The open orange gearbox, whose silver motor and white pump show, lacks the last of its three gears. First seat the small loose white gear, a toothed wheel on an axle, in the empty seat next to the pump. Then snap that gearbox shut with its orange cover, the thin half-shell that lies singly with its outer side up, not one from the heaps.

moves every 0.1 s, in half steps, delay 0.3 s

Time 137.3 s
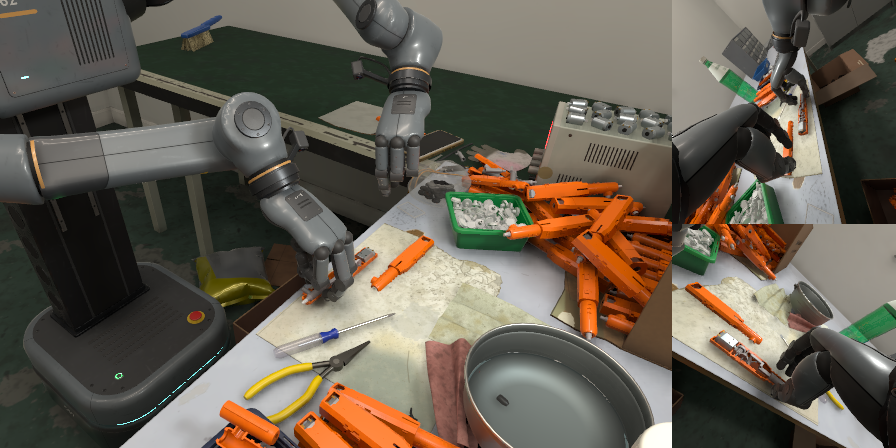C535 R496604364500600495578497437022t517528624i525566624m506566624r487540567e389557358 L522587404508599488525509596004t517468624i525439624m506456575r487460567e482518504

R498480499501486498500t500483500i502517500m500517500
R499488497501476496500t500486500i501513500m500513500
R497496497501468496500
R497500497501464496500
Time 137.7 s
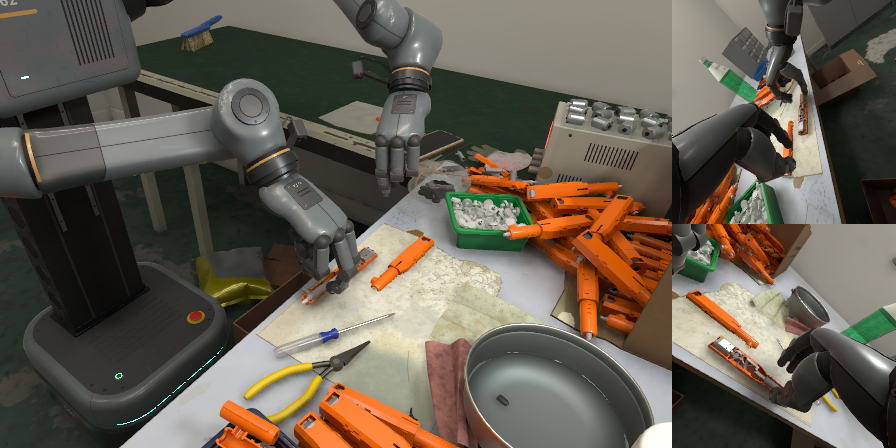C535 R496599364501600495579496439039t517520624i526575625m506575624r487540567e389555357 L522587404508599488525509596004t517468624i525439624m506456575r487460567e482518504

R497500497504464495500i500501500e474490478
R497500497504464495500t500499500
R497500497502464494500
R497502497501464496500
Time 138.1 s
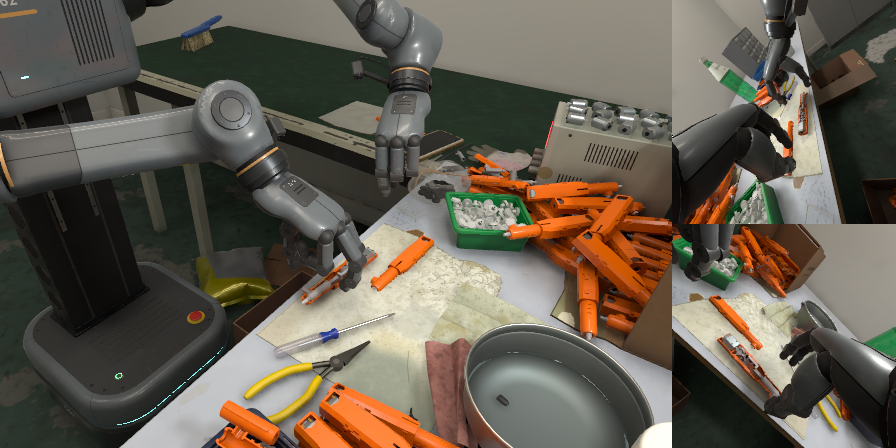C535 R496597364504600496591494458065t517506624i527587625m506588624r487540567e384555353 L522587404508599488525509596004t517468624i525439624m506456575r487460567e482518504

R499502496503464497500
R499500496504466495500
R497500497502466494500
R497502495501464496500
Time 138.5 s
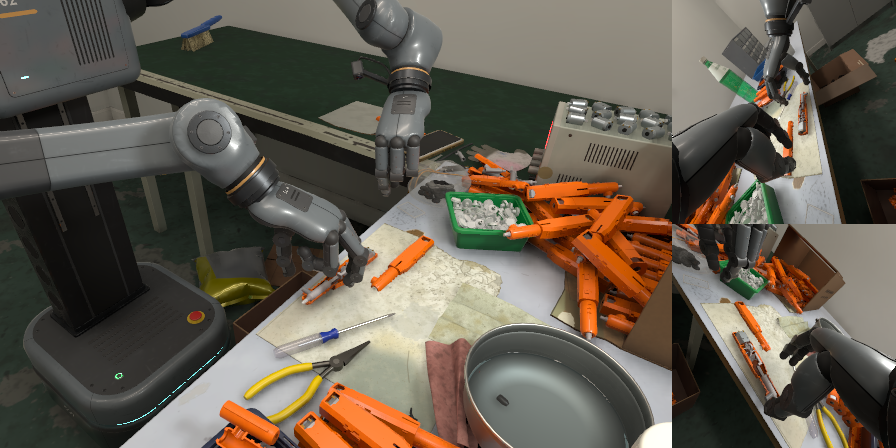C535 R496598363509600500599491488066t517505624i527588625m506588624r487540567e379552348 L522587404508599488525509596004t517468624i525439624m506456575r487460567e482518504

R497500495501464496500
R497500495502464494500
R497500495502464494500
R499500497501464496500
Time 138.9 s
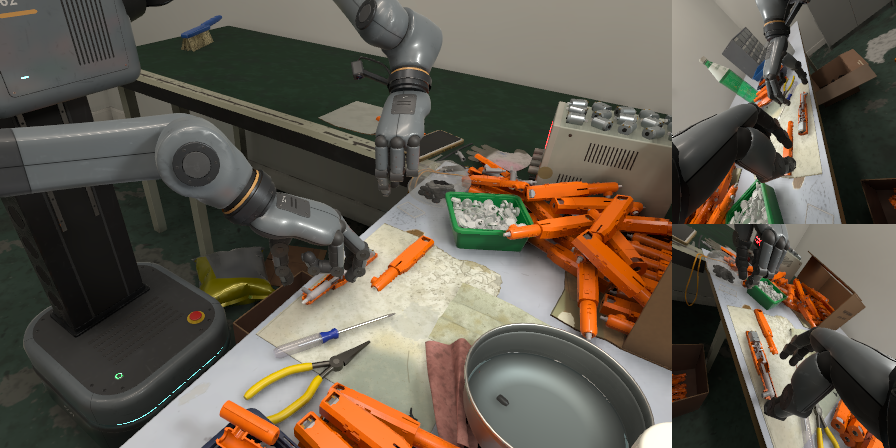C535 R495598363512599505598488515066t517505624i527588625m506588624r487540567e377550347 L522587404508599488525509596004t517468624i525439624m506456575r487460567e482518504

R498500499501464496500
R499500497503464497500
R499500496501464496500
R499500496501464496500
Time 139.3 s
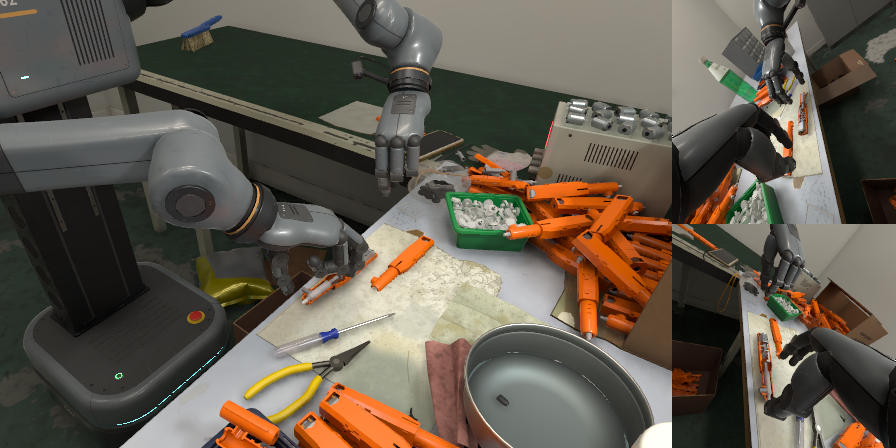C535 R495598362514599510590483541066t517505624i527588625m506588624r487540567e380549348 L522587404508599489525509596004t517468624i525439624m506456575r487460567e482518504

R499500497501466496500
R498500499501478496500
hold
hold
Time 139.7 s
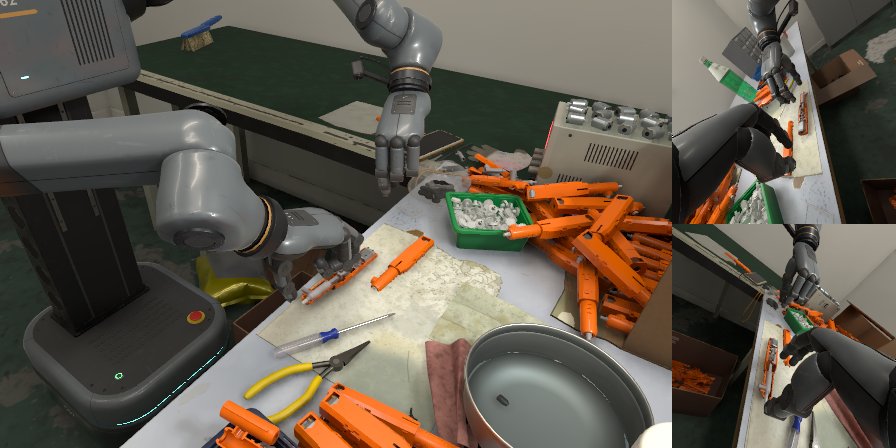C535 R495598361513598516575480563066t517505624i527588625m506588624r487540567e387550352 L522587404508599489525509596004t517468624i525439624m506456575r487460567e482518504

R500500500
hold
Rt500498500i500503501m500495499
Rt500493500i501509501m500479491
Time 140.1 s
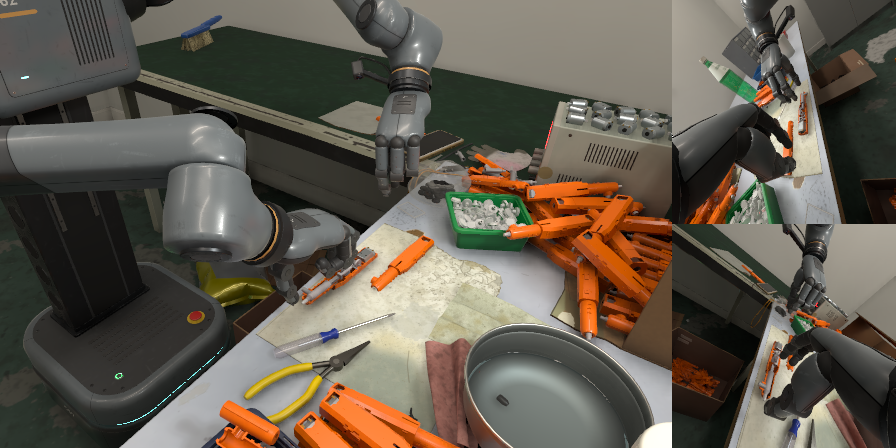C535 R495598361514598517570478568066t517505624i527588625m506588624r487540567e388550353 L522587404508599488525509596004t517468624i525439624m506456575r487460567e482518504

Rt500486499i501512500m500461470
Rt500485498i501513498m500464462
Rt500489498i501509498m500479462
Rt500494499
Rm500499491
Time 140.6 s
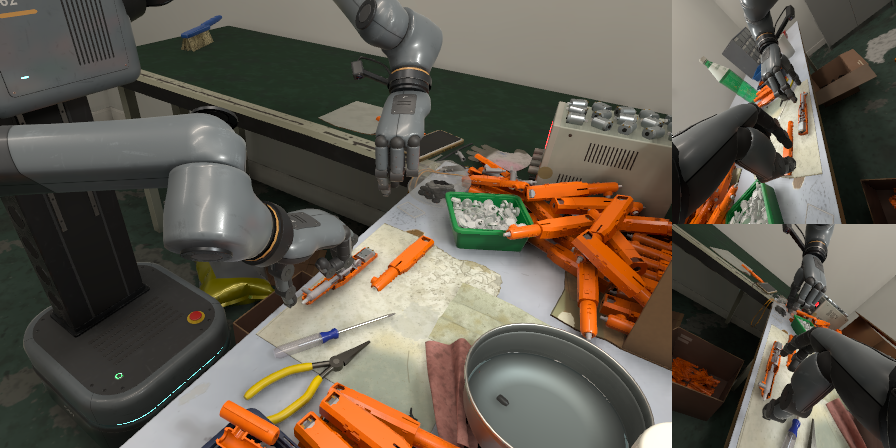C535 R495598361514598517570478568066t517499624i528596626m506565613r487540567e388550353 L522587404508599489525509596004t517468624i525439624m506456575r487460567e482518504

Rm500500497
Rt500506501i499497501
R500504500t500511502i499488502
R500510500t500511501i498484501
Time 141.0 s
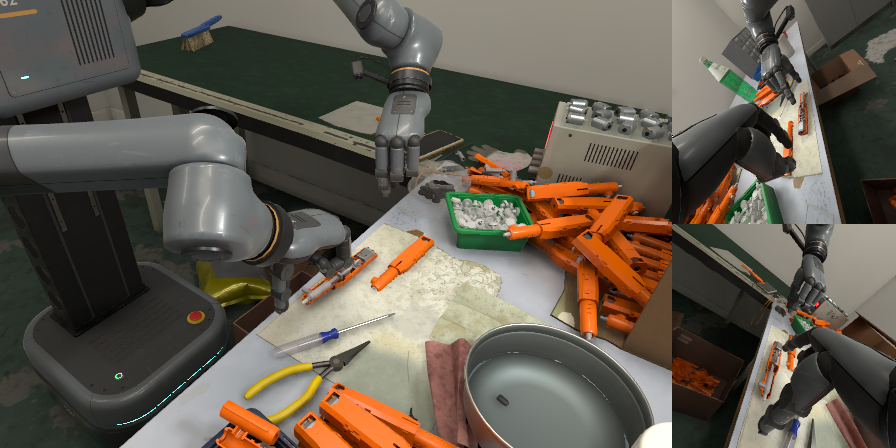C535 R495598361514598517570479568072t517487622i529606623m506544576r487540567e388550353 L522587404508599489525509596004t517468624i525439624m506456575r487460567e482518504

R500510500t500513500i499487500
Rt500503500i500501500
R500500500t500514500i499490500m500500498r500500498
Rt500504500i500496500m500499500r500501500
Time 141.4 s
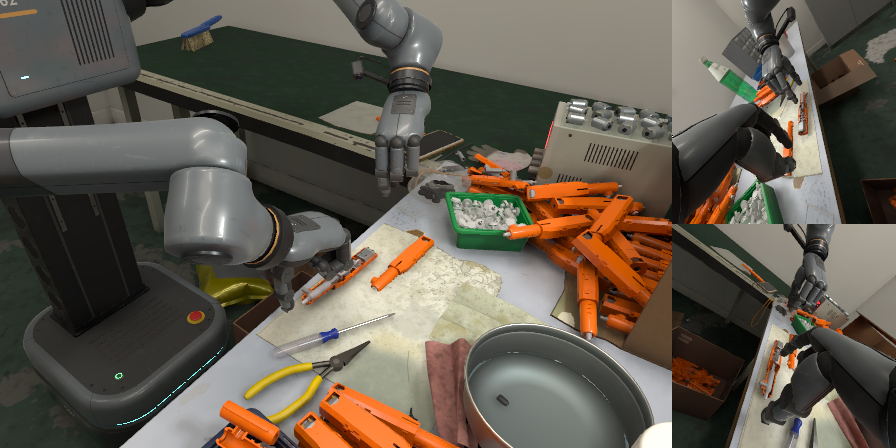C535 R495599361513598517570479568054t517498624i528591625m506544575r487540567e388550353 L522587404508599489525509596004t517468624i525439624m506456575r487460567e482518504

Rt500513500i499489500m500500499r500500499
Rt500498500i500501500m500500501r500500501
Ri500502500
hold
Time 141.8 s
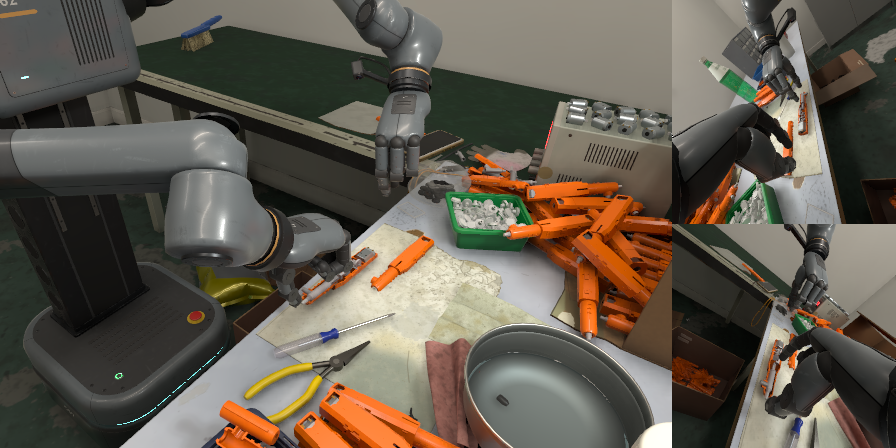C535 R495600361513598517570479568038t517509624i527584625m506544574r487541566e388550353 L522587404508599488525509596004t517468624i525439624m506456575r487460567e482518504

hold
hold
hold
hold
hold
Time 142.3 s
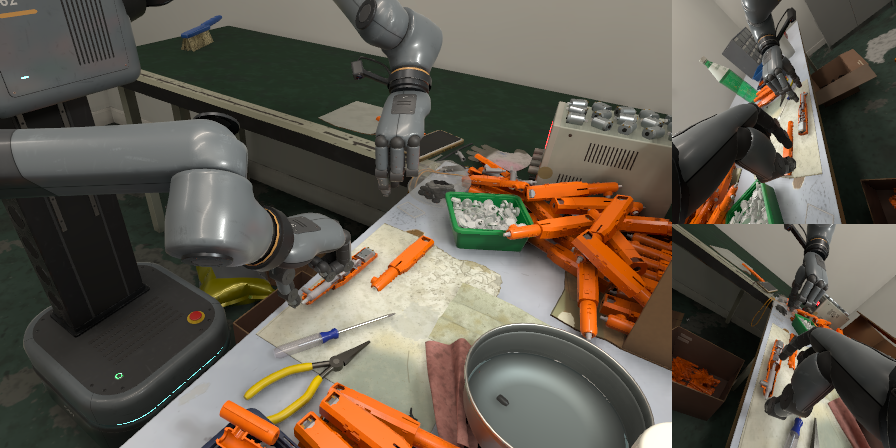C535 R495600361513598517570479568042t517507624i527586625m506544575r487540567e388550353 L522587404508599489525509596004t517468624i525439624m506456575r487460567e482518504

R500506500499504502500t500503500i500497500
R500512500496508505500t500508500i499493500m500500499r500500499
R500514500t500501500i500499500m500499500r500500501e497496497
R501512498499504502500t500506500i499493500m500500499r500500499
R501510498t500498500i500502500m500500501r500500501
R500508500
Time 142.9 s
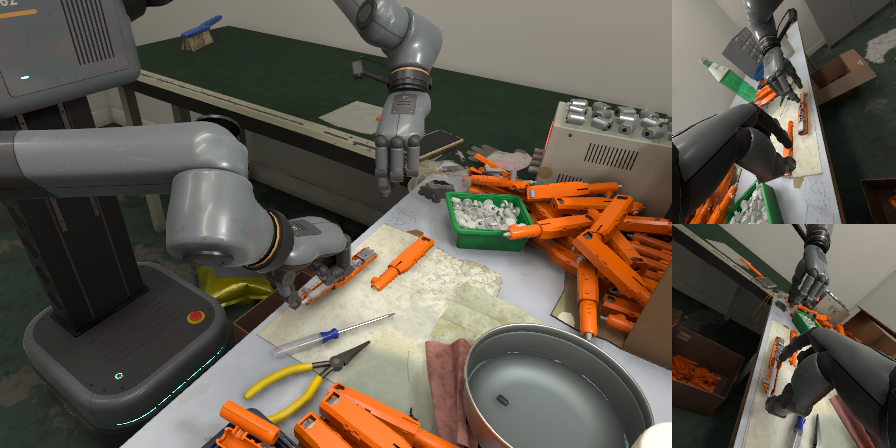C535 R495602361512598515573481565035t517511624i527581625m506544574r487540566e387550353 L522587404508599489525509596004t517468624i525439624m506456575r487460567e482518504

R500508500
R499508502
hold
R500502500
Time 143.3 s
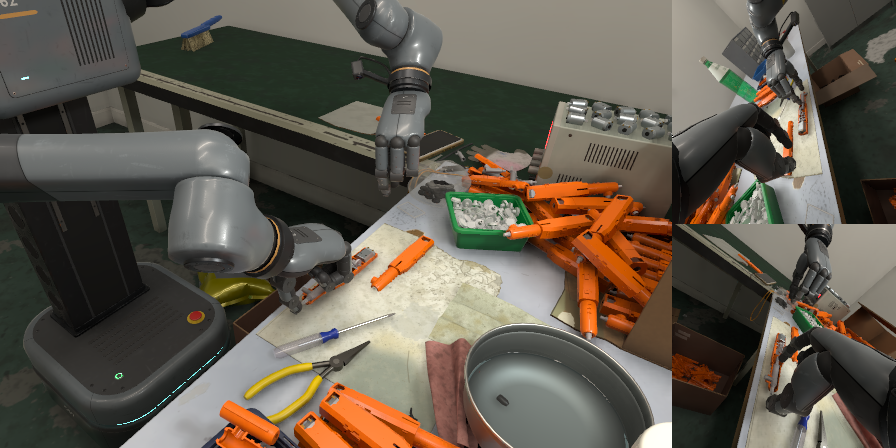C535 R495604361512598515574481564037t517510624i527583625m506544575r487540567e388551353 L522587404508599488525509596004t517468624i525439624m506456575r487460567e482518504

hold
hold
R500500500497500501500
R500498500495500503500
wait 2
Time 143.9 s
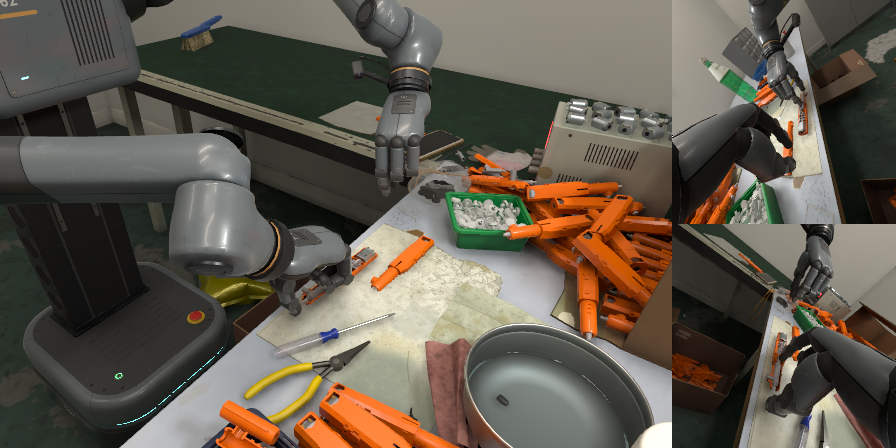C535 R495604361511598515574482565037t517510624i527583625m506544575r487540567e388551353 L522587404508599488525509596004t517468624i525439624m506456575r487460567e482518504

hold
Rt500505500i500496500
hold
Ri500496500
Rt500503500i500495500
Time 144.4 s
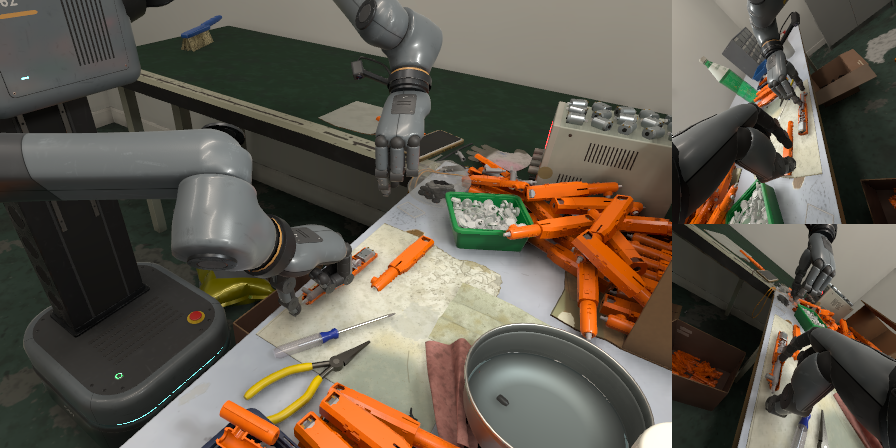C535 R495604361510599513574484565037t517510624i527582625m506544575r487540567e388550353 L522587404508599489525509596004t517468624i525439624m506456575r487460567e482518504

Rt500503500i500495500
Rt500503500i500494500
Rt500504500i499494500
Rt500504500i499494500
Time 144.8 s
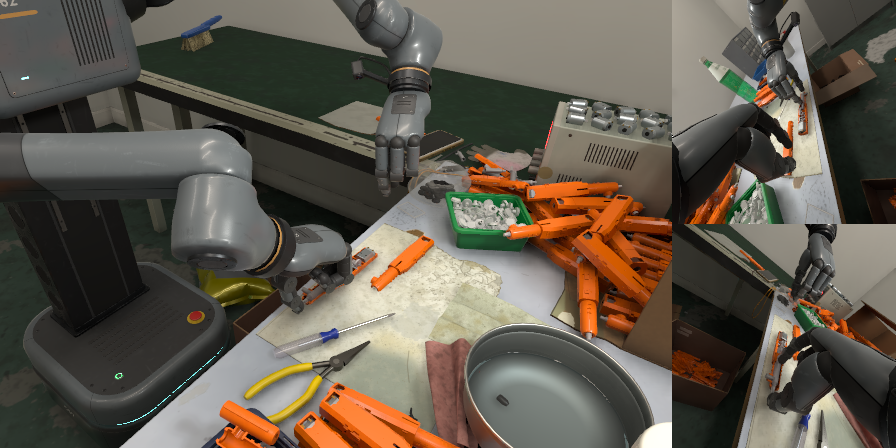C535 R495604361510599513574484565029t517515624i526576625m506544575r487540567e388550353 L522587404508599488525509596004t517468624i525439624m506456575r487460567e482518504

Rt500504500i499494500
R500502500499500502500t500502499i500496499r500500499
Rt500505499i499494498m500500497r500500497
hold
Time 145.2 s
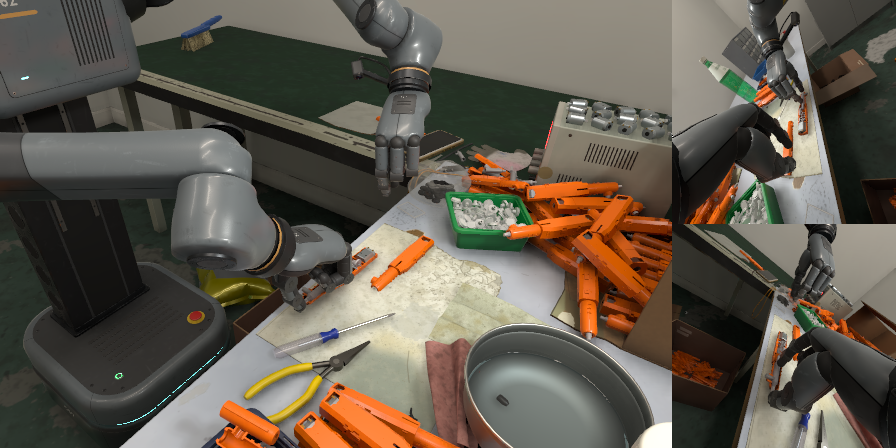C535 R495604361511599513574484565023t517518624i526571626m506544575r487540567e388550353 L522587404508599488525509596004t517468624i525439624m506456575r487460567e482518504

Rm500500497r500500497
Rm500500497r500500497
Rm500500497r500500497
Rm500500497r500500497
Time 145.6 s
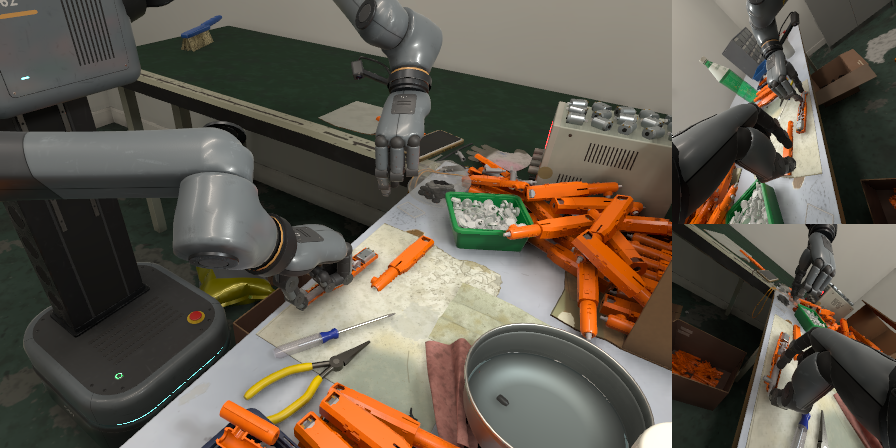C535 R495604361510599512574484565019t516521623i525568624m506544572r487540564e388550353 L522587404508599488525509596004t517468624i525439624m506456575r487460567e482518504

Rm500500497r500501498
Rt501500500i500499500
R500500500t501495501i501505501m500500502r500500502
R500498500t500490501i501512501m500500506r500499505
R500496500t500489500i501514500r500500506
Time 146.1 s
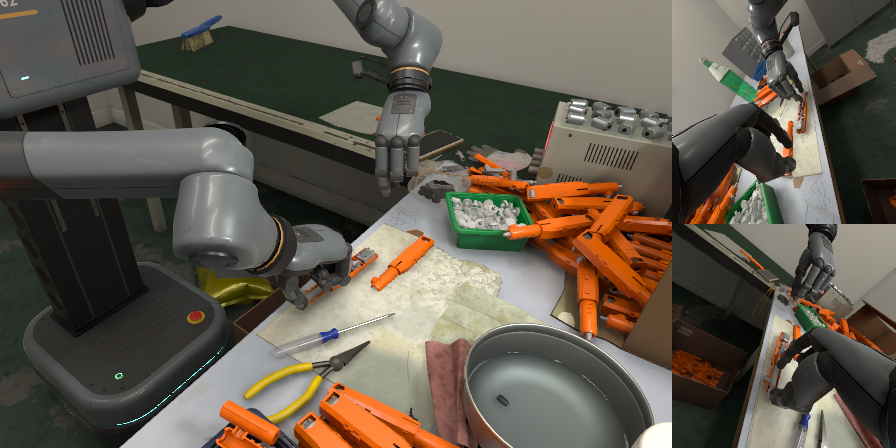C535 R495604361510599512574484565019t516521623i525568624m506544568r487541560e388550353 L522587404508599488525509596004t517468624i525439624m506456575r487460567e482518504

Ri501511500m500500504r500500504
R499496502m500500502
R499494502i500502500
R500494500
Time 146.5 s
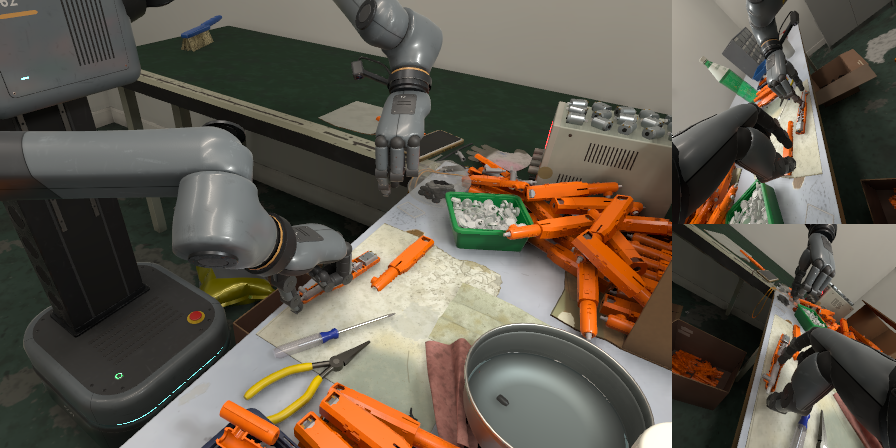C535 R495604361510599512574485565036t517511624i527581625m506544574r487541566e388550353 L522587404508599489525509596004t517468624i525439624m506456575r487460567e482518504

R501492498
R500490500
R500492500
hold
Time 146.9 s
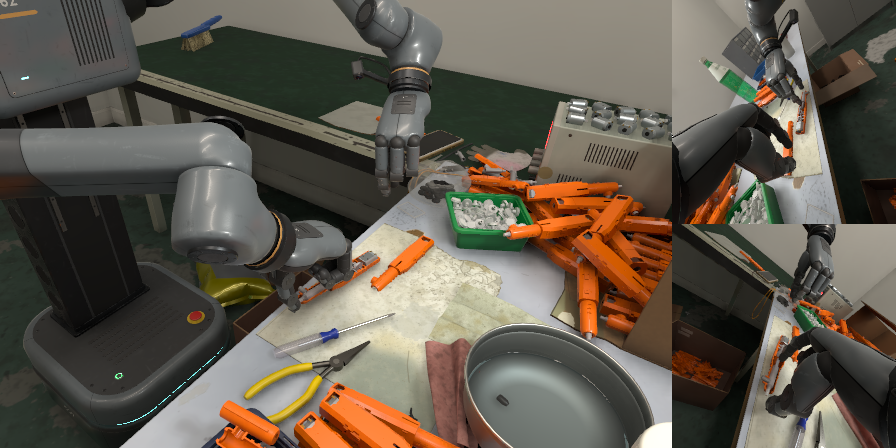C535 R495602361510599512574485565038t517509623i527583625m506544575r487540566e388549353 L522587404508599488525509596004t517468624i525439624m506456575r487460567e482518504

hold
hold
R500488500
R499476502500502500500
R499478502500514500500
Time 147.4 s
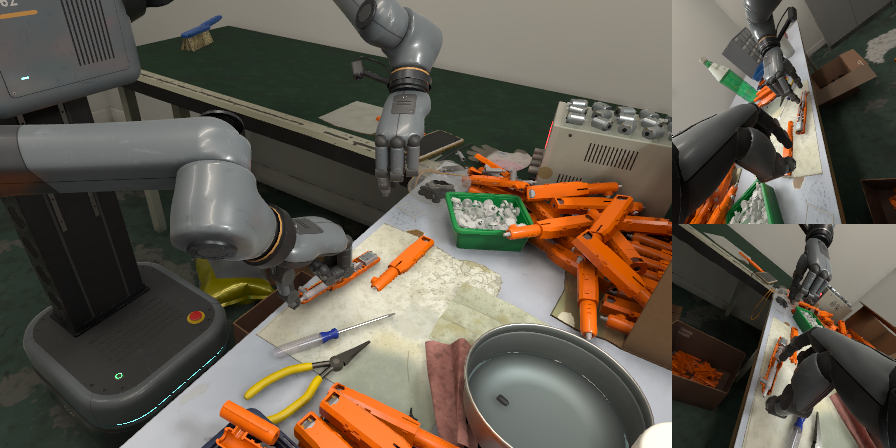C535 R495601361510599512574484565038t517509623i527583625m506544575r487540566e388549353 L522587404508599489525509596004t517468624i525439624m506456575r487460567e482518504

R499488502499524502500
R497496501501532503500
R499500502501534503500e470490482
R499502502499534502500
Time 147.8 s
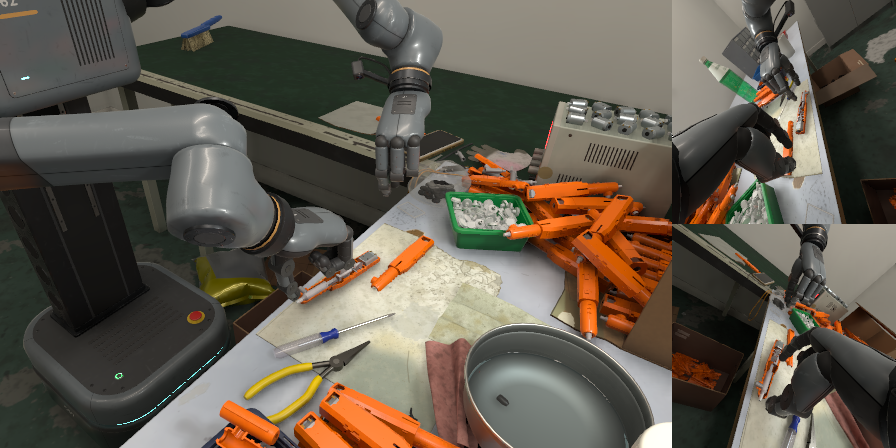C535 R495597361510599512579485560038t517509623i527583625m506544575r487540566e385548350 L522587404508599488525509596004t517468624i525439624m506456575r487460567e482518504

R501502504499536502500
R499502504499536502500
R499502502499536502500
R499502502501536503500
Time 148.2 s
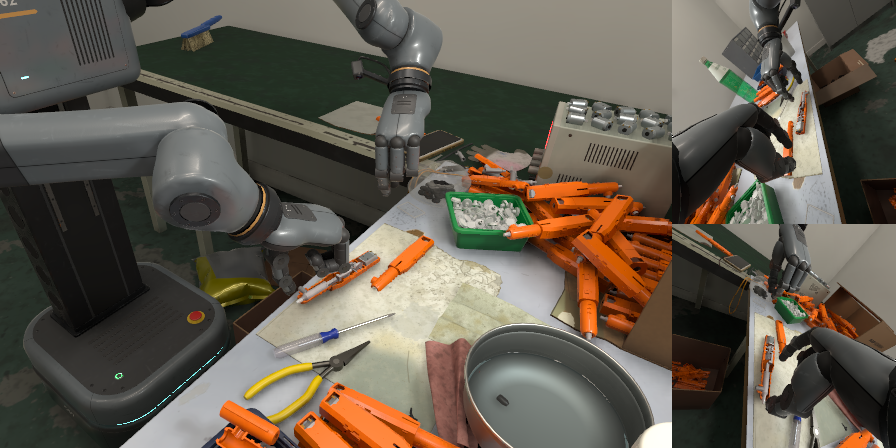C535 R495597361511599509592487537038t517509623i527583625m506544575r487540566e379546347 L522587404508599488525509596004t517468624i525439624m506456575r487460567e482518504

R501502504501534503500
R501502504501534504500
R501504504499536504500
R501502504499536502500
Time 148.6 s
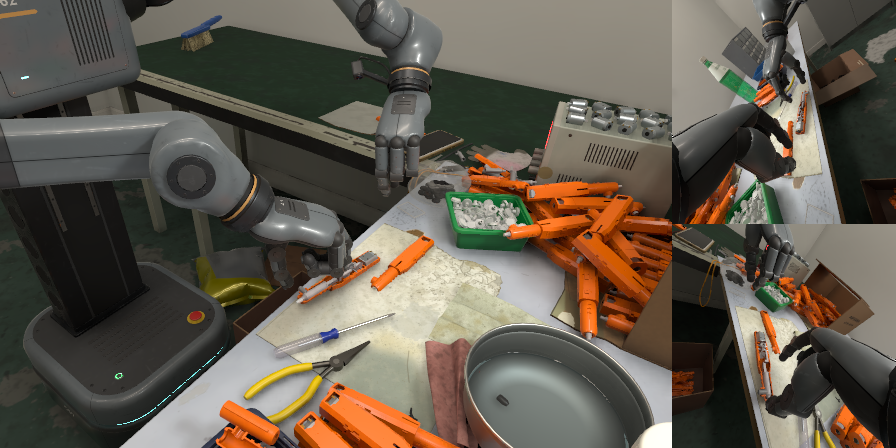C535 R494598362511599506599489511038t517509623i527583625m506544575r487540566e377547346 L522587404508599489525509596004t517468624i525439624m506456575r487460567e482518504

R499502502499536502500
R499502502499536502500e510508508
R501502503499536502500
R501500503499536502500
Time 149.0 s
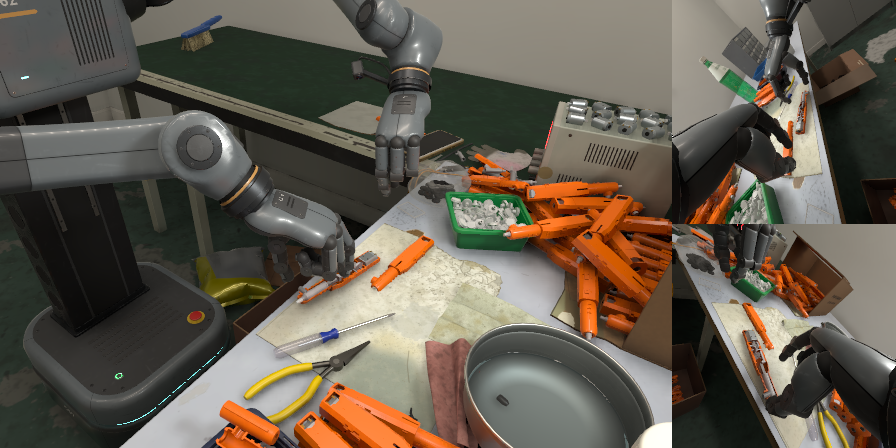C535 R494598363509600502598491484038t517509623i527583625m506544575r487540566e378550347 L522587404508599489525509596004t517468624i525439624m506456575r487460567e482518504

R501502503501536503500
R501502503501534503500
R501502503499534504500
R501502503499534504500
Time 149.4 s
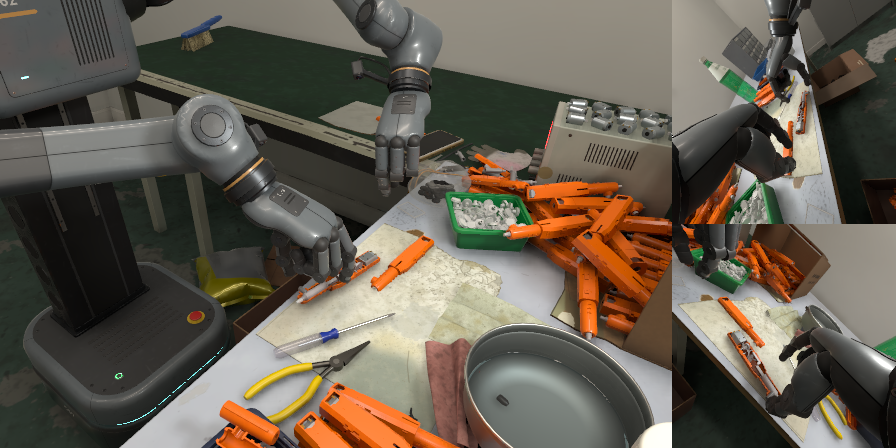C535 R494598363508600500590493458038t517509623i527583625m506544575r487540566e381552350 L522587404508599489525509596004t517468624i525439624m506456575r487460567e482518504

R501502503499534504500
R499502502499536504500e529498520
R499500502499534502500
R501500503499520502500
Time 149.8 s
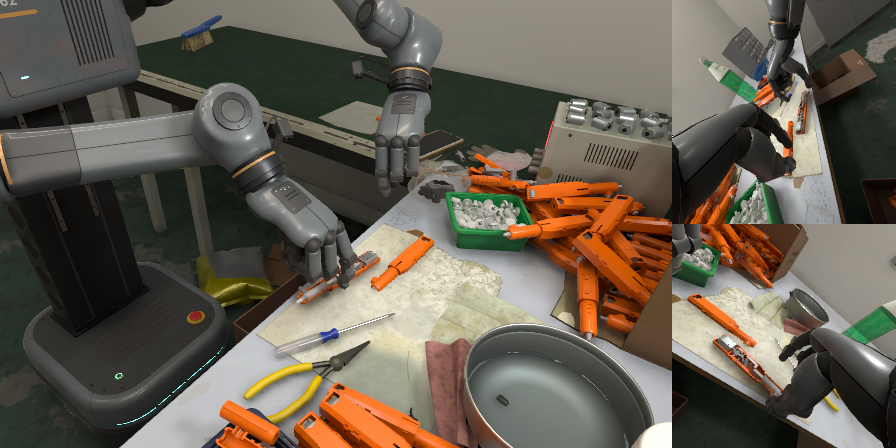C535 R495599363505600498576495435038t517509623i527583625m506544575r487540566e387554354 L522587404508599489525509596004t517468624i525439624m506456575r487460567e482518504

hold
hold
R498500499
hold
